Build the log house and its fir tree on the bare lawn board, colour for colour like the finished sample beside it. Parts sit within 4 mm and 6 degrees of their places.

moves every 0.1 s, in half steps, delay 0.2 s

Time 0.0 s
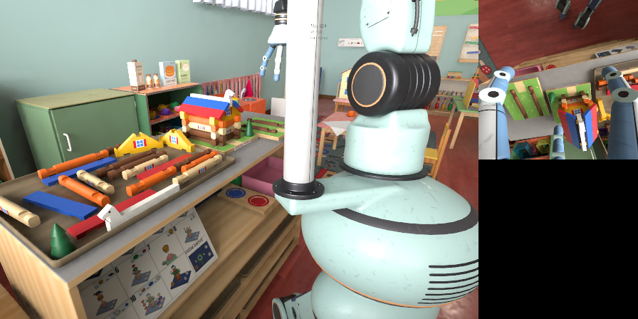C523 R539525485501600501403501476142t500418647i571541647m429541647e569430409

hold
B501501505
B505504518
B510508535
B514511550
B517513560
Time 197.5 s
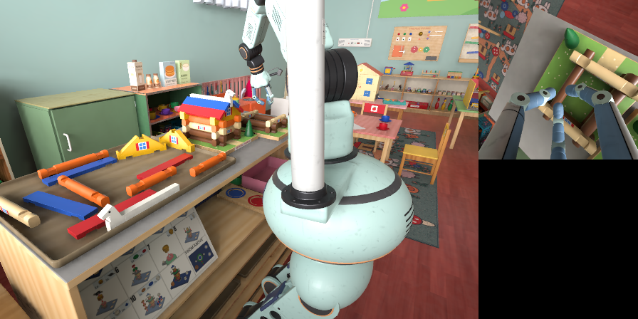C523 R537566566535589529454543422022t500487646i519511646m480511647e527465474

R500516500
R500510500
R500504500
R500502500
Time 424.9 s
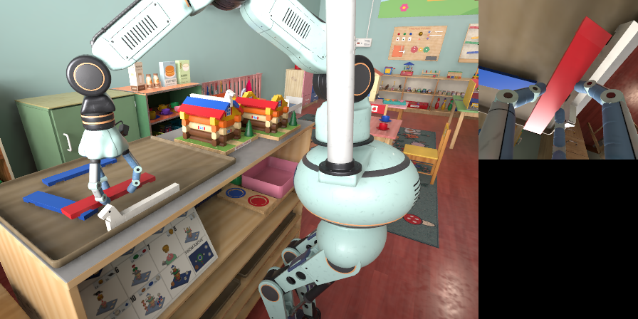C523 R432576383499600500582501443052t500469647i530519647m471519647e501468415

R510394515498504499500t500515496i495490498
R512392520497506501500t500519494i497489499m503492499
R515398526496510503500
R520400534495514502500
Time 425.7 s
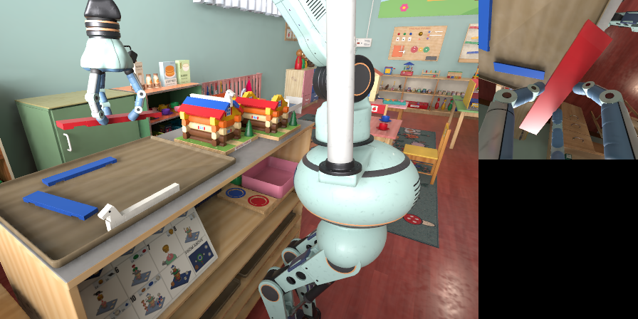C523 R439532394496600496574500433051t500468647i528518647m469516646e522446429

R552470589492522502500
R554490593490522501500
R554502593490522501500
R554506593490520501500
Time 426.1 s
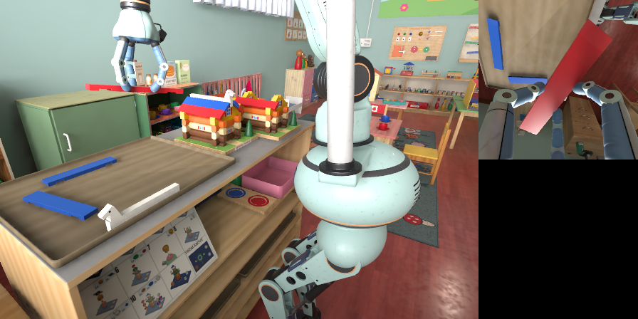C523 R451523414491599488560496420051t500468647i528518647m469516646e538437440

R554506593491520500500
R554506593491522500500
R553506595491522500500
R554506593491520500500
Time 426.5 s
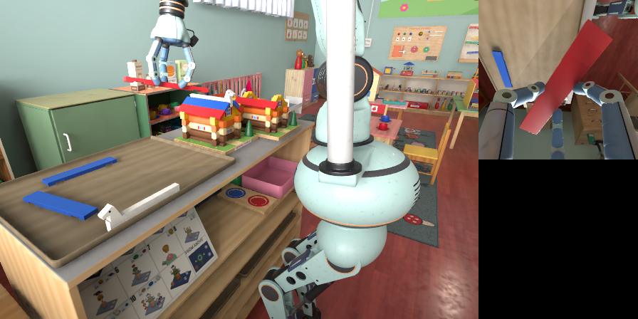C523 R463525435488598482547489412051t500468647i528518647m469516646e552433446

R554506593491520500500
R553506595491522500500
R553508595491522500500
R555508596489520499500
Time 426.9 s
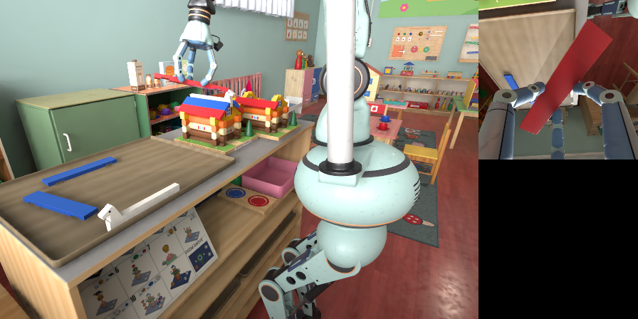C523 R473526453485596477534483408051t500468647i528518647m469516646e561431446

R555506596489520499500
R552506594489520499500
R553508595490520497500
R553508595488520496500
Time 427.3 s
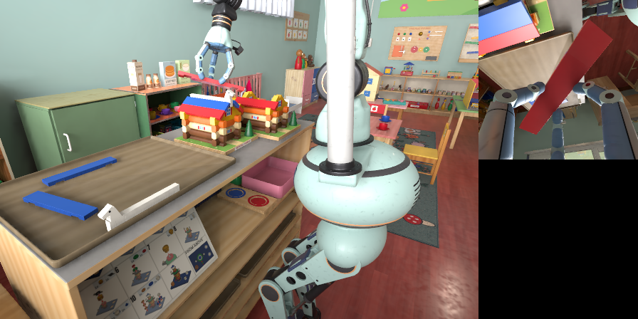C523 R487527477480593470517473405051t500468647i528518647m469516646e561431446

R553508595488520496500
R552508594488520496500
R552508594488518496500
R553508596488518496500
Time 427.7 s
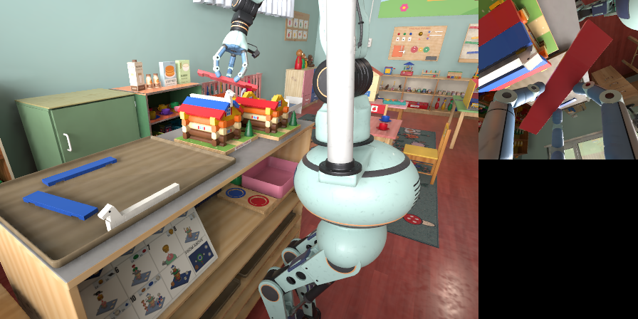C523 R497529495477591465504465406051t500468647i528518647m469516646e557433454

R554508597487520495500
R555508596487520495500
R555508596487518495500
R553508596487518495500
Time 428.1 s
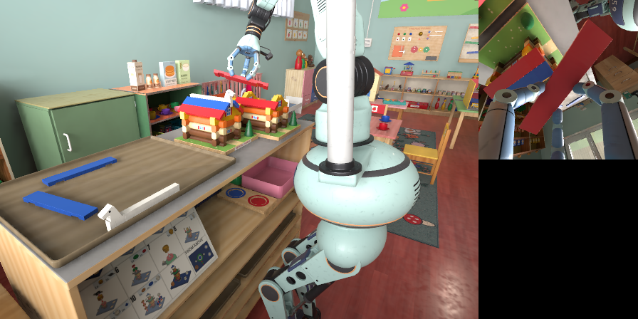C523 R509530515473588460489456411051t500468647i528518647m469516646e554438469

R553508595487518495500
R554508593487518495500
R554508593487518495500
R553508595485518494500
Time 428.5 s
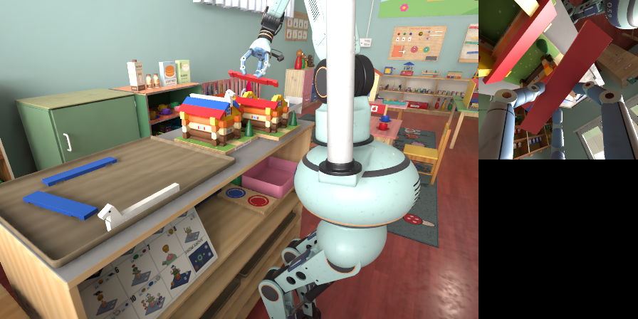C523 R521531536470584455476447419051t500468647i528518647m469516646e555447488

R553510595487516495500
R553512595488514496500
R553518595490512497500
R548530587493508496500
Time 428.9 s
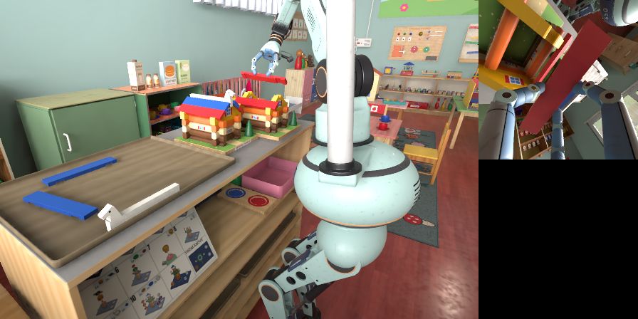C523 R535533560467580449462440430051t500468647i528518647m469516646e561462507

R537554570495506497500
R523574546
R502572513t500505499i502498500m502501501
R488558489t500509498i503497500m504502501
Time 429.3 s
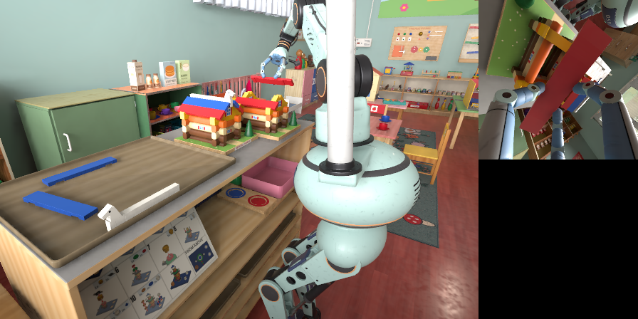C523 R543544575466578447458437434051t500468647i528518647m469516646e566483522

R488532484t500512497i504496500m505502501
Rt500515495i503493499m505499500
Rt500516495i500491499m503494499
Rt500516494i497489498m500488498
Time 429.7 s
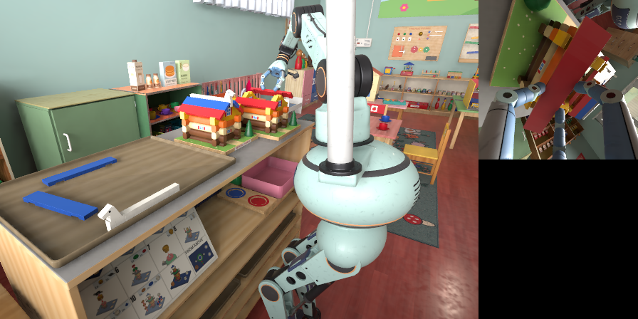C523 R542553573466578448458437434052t500470647i532519647m472522648e565483522

R498500499
R496508495
R495514493t500501499i496498499m497493499
R495510493i493496499m495489498
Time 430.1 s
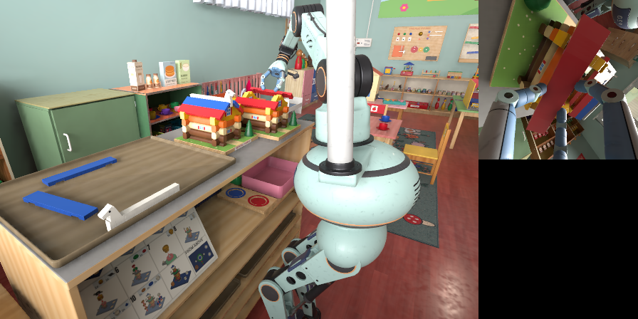C523 R541553573466578448458438434051t500471647i532519647m473522647e564482522

R497506494t500503499i491495498m494485497
Rt500508498i492493498m495485497
R500502500t500513497i495491498m499488498
Rt500519495i500489499m504494500
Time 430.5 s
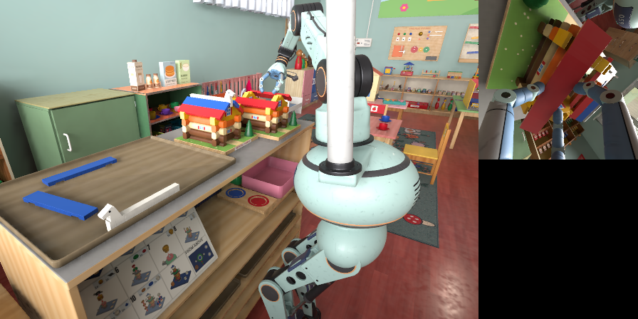C523 R541555572466578448458438434052t500466648i526519646m467514646e564481521

hold
hold
hold
hold
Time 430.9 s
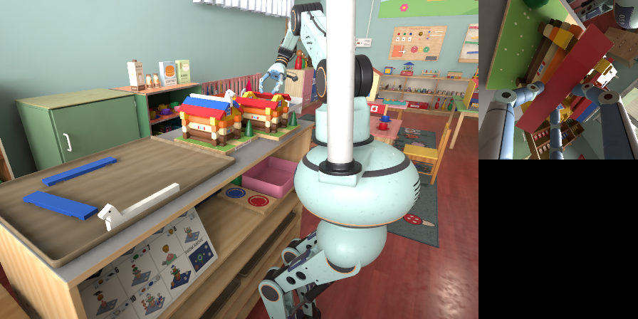C523 R541555572466578448458438434051t500467648i526519647m467514647e564481521

R499500493507492504500
R499502488513484505500
R499502490510488503500
R496504495504496500500
